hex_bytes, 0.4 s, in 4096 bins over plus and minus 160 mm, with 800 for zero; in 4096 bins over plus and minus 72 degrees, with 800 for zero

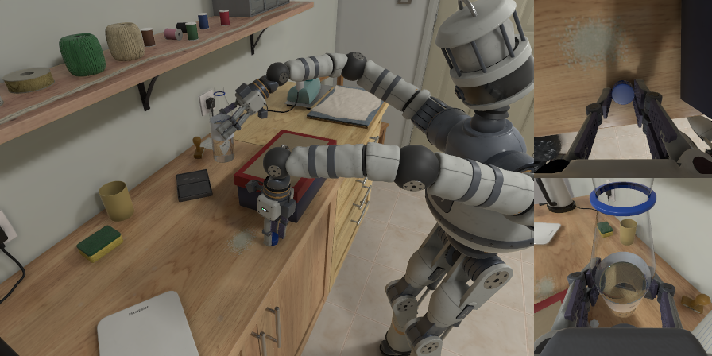R -162 442 923, -77 49 -40, -48 -4 88, 63. L -16 625 647, -10 99 7, 60 0 80, 32. Camera 652, -3 57 82, 100 5 0

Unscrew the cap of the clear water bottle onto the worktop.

4B7B7F8827A67CF8748977F8801809800800800FEF
